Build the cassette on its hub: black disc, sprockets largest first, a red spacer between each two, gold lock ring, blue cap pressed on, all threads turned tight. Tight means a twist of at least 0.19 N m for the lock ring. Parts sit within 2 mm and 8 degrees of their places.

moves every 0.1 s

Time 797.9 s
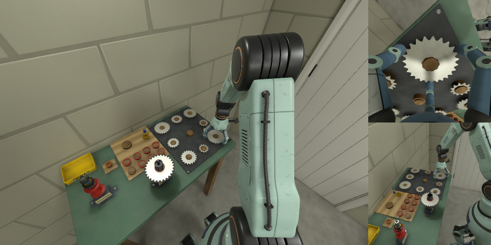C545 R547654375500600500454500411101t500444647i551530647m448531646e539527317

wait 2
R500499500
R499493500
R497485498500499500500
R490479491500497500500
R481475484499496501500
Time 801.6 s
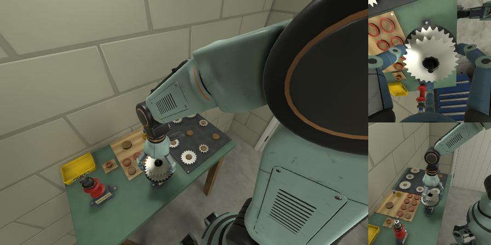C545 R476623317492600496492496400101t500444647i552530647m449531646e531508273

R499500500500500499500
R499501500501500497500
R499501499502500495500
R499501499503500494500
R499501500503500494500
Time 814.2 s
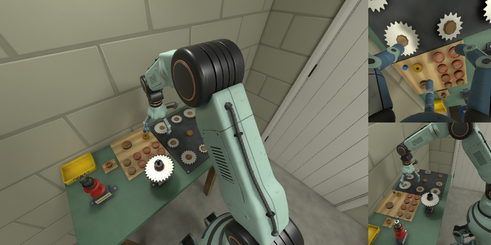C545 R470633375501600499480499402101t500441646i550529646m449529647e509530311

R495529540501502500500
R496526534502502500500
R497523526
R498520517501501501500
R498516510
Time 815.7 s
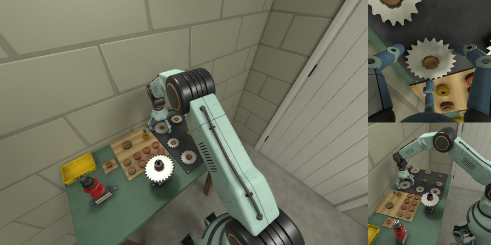C545 R468653393501600500477500403101t500441646i550529646m449529647e504549326

hold
hold
hold
R500499500
hold
hold
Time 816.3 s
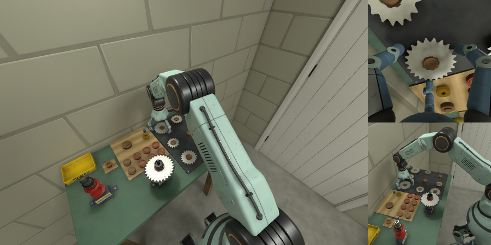C545 R468654393501600500477500403101t500441646i550529646m449529647e504549326

hold
Rt500506500i497498500m504498500
hold
Ri497498500
Rt500503500i497498500
Rt500505501i496497501m504498500
Rt500507501m505498500
Rt500508500i495497500m506497500
hold
Rt500505499
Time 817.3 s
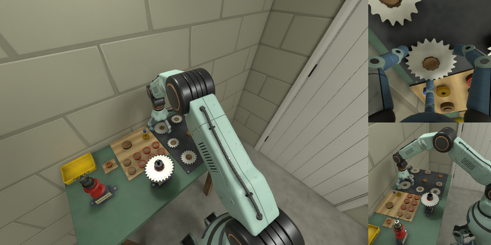C545 R468654393501600500477500403093t500449647i549528646m452529647e504549326

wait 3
R500499500
R501492499
R501485497
R502478488
R504473477500499501500
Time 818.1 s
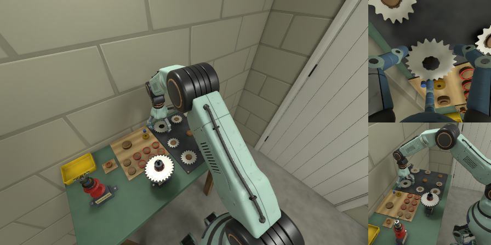C545 R469646389500600500477500403093t500448646i549528646m452529647e505544323

R506470467499498501500
R507469460499498501500
R506471457499498501500
R506472455499498502500
R506473454
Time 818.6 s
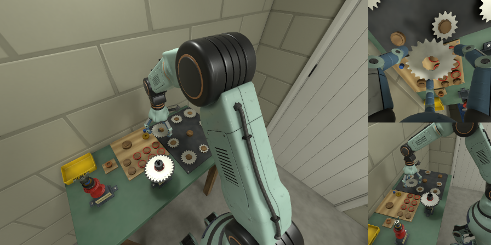C545 R472631366497600500480500402093t500448646i549528646m452529647e512525306

R506474454498499501500
R505475453498498501500
R505475453498498501500
R504475453498498501500
R504476453498498501500
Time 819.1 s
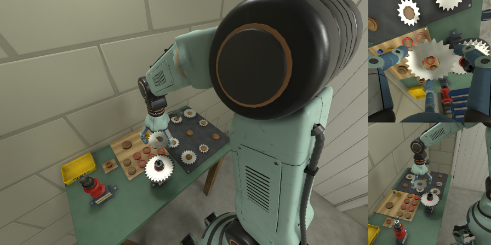C545 R474617340495600498483498401093t500448646i549528646m452529647e523512285

R504477452499498501500
R504480453499498502500
R503491457
R502504463498499501500
R501517480498498501500
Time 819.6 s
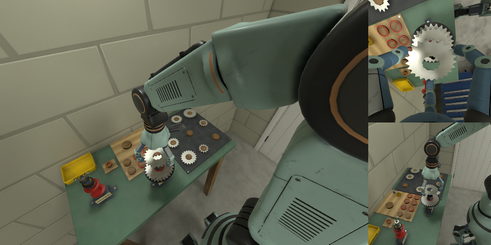C545 R476613318492600497486496401093t500449646i549528646m452529647e535507269

R500524494
R500523500
R500515501
R501508500
hold
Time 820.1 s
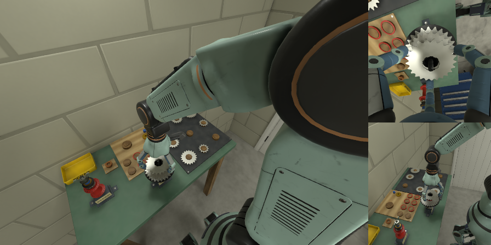C545 R476622317492600496487495401093t500448646i549528646m452529647e532507272

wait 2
R500500501
R500502501499501500500
hold
R499501500
hold
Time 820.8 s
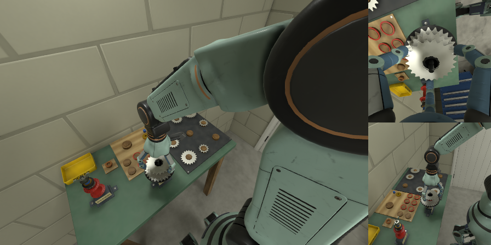C545 R476622318492600496486494401093t500448646i549528646m452529647e531508273

R499500499
R498500499
hold
R499500499501500498500
R499501499503500495500
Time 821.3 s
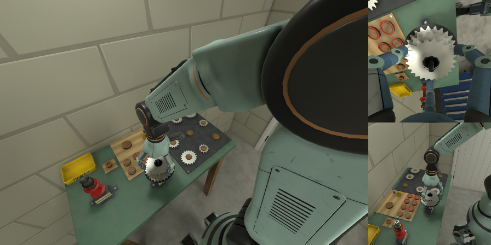C545 R475623317493600496486495401093t500448646i549528646m453528647e531508273

R499501500503500494500
R499501500502500494500
hold
R500501500501500499500
R500500500
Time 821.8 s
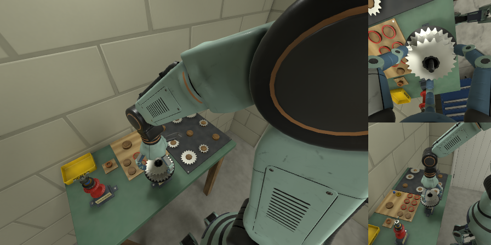C545 R475623317501600500486500401093t500448646i549528646m453528647e529508274

hold
hold
hold
R500502500
R500504500
R500506500
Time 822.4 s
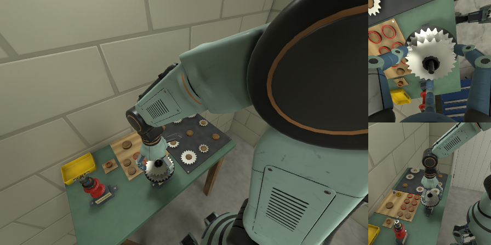C545 R475624317501600500486500401093t500448646i549528646m453528647e528508275

R500508500
R500508500
R500506499t500499500i500500501m500499500
R501505499t500498501m500497500
R500504500t500498501i503502501
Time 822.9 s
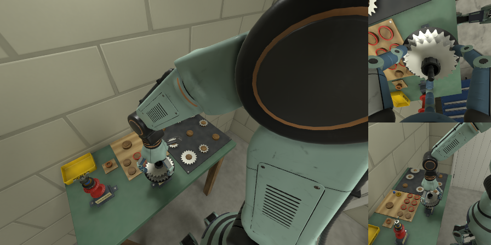C545 R476628317501600500486500401093t500446647i547527647m452527647e527509276

Ri501501500m501496500
R500500500t500501500i500500499m503497500
Ri500500499m504498500
Rm505500500
Rm504500500
R500500500500499500500m501500500
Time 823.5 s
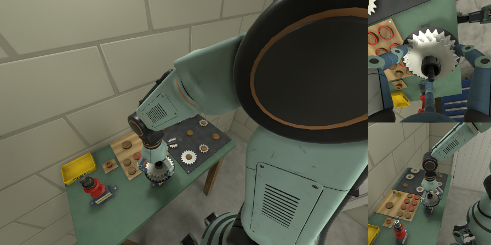C545 R475628317501600500486500401093t500447647i548528646m453527647e526509276

R501499500t500498500i501500500m498500500
R501496500t500496500i503502500m496501500
R500492500
R500487500500501500500
R500485500t500498500m499501500
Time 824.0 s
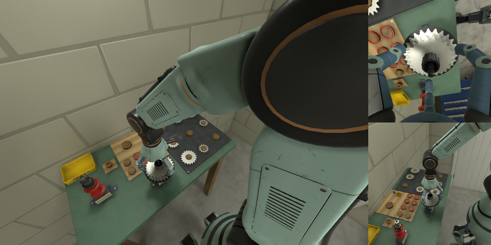C545 R476625317501600500486500401099t500443647i551530646m449528647e528508275

R500490500
R500497500m500502500
hold
Rt500499499m500501500
R499498500t500506499i495497500m505497500
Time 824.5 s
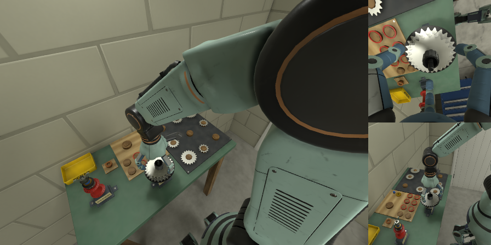C545 R476622317501600500486500401101t500442647i551530646m449529647e529508274

R498487502500498500500t500512500i489494500m510494500
R494476505500496500500t500511500i489494500m510494500
R482477514500494500500t500507500i490494498m510494497
R471486523500493500500t500506498i490494493m510494493
R464502528500493500500t500510492i490494490m510494490
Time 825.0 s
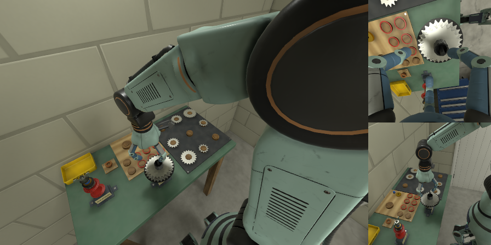C545 R468613323501600500494500400070t500455646i537521644m464521644e527509276

R463515528500493500500t500511489i493495491m506497493
R465525527500492500500t500509489i496498494m504498494
R468530525500492500500t500503496i497498495m503498495
R471535523500493501500i498499497
R474538520501493501500t500499500
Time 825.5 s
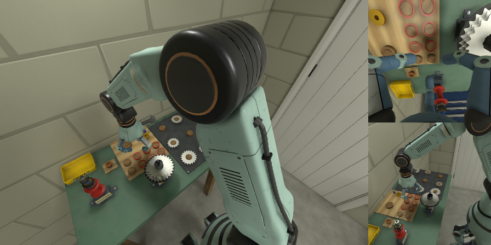C545 R450626337501600499508499400049t500466635i528516633m472516633e507520292

R477540518501493501500t500501499
R481540514501493501500t500503499i499499499m502499499
R487538510501494501500t500504501i494496497m506497497
R493532506501495501500t500501499i501500500m500501500
R497524503500496501500t500500498i502501501
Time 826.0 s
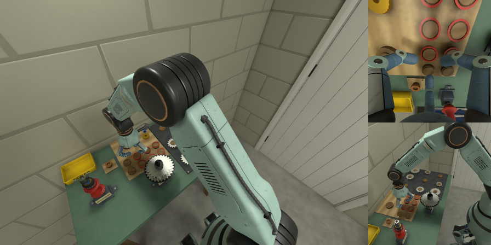C545 R441647345501600500521500402042t500469635i524514631m476514631e495532302

R499517501500498500500t500499498
R500510500
hold
R500500500
hold
hold
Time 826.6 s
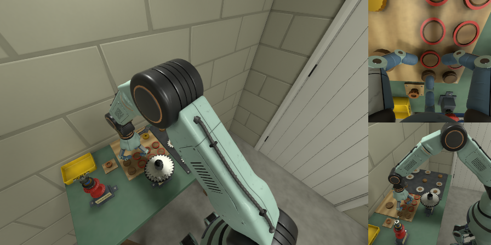C545 R440652345501600500522500403047t500468633i528516632m473516632e493535303

R500503500
R500507499500500501500
R500510499
R500510500
R500507500
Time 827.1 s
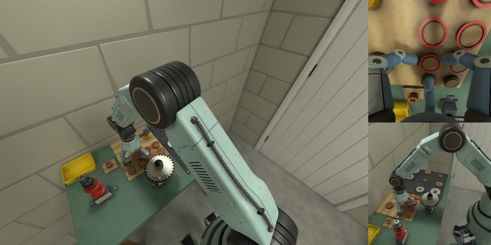C545 R440656345500600500522500403047t500468633i528516632m473516632e492536304

R500504500
R500502500
R500501500
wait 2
Rt500504500i496498500m504497500
hold
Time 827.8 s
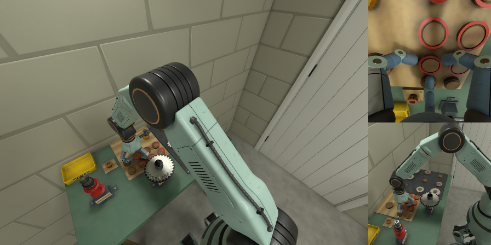C545 R440656345500600500522500403046t500469633i527515632m473516632e491537305

Ri496498500
Rt500506500i496498500m504498500
Ri496498500m504498500
Rt500505498i493496497m506496497
Rt500502498i496498498m504497498
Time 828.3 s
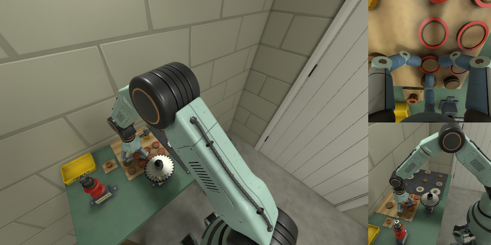C545 R440656345500600500522500403035t500475633i522513633m478513633e491537304

Ri496497497m505497497
R500497500t500503498i495497497
R500490500t500504498m506498497
R503481498500501500500t500505498i494496497m507498497
R508474494500502500500i493496496m507497496
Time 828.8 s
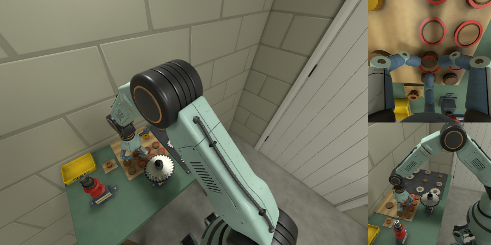C545 R441652344500600500522500402034t500475632i522513632m478512632e493534303

R513467489500504500500t500506497m508496496
R518463485500505500500i492495495m509496495
R523461482500505499500i491494495m510496495
R526461480500505499500t500507496i490494494m510495494
R526463479499505500500t500508496i490493494m511495494
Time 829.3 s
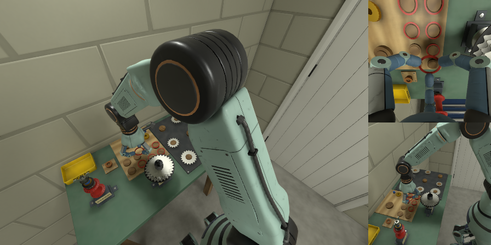C545 R451632336500600501513501401034t500475632i522513632m478512632e507520292

R528464478499505500500i489493493m512495493
R530466477499505499500
R532469475499505499500t500509495i488492492m513494492
R532477475500504499500i487492492m514493492
R531489476500504499500t500510494i486491491m515493491
